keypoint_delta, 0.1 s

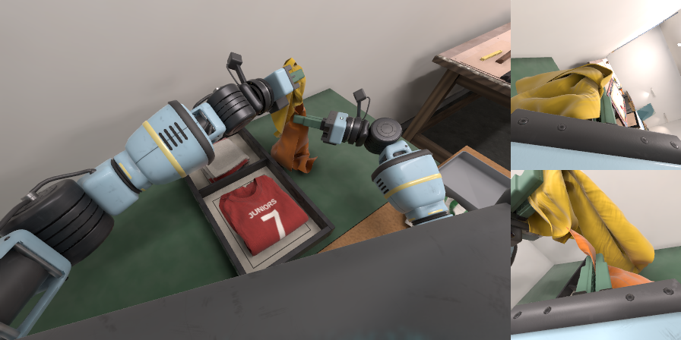R 116 410 495, -92 5 38, 38 34 86, 3. L 96 293 503, 67 10 73, 57 -70 -43, 3. Base. Head -15 52. Camera 1397, 0 79 61, 100 0 0

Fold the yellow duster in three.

R499498498502502506498502497 L499501501498498501505494496
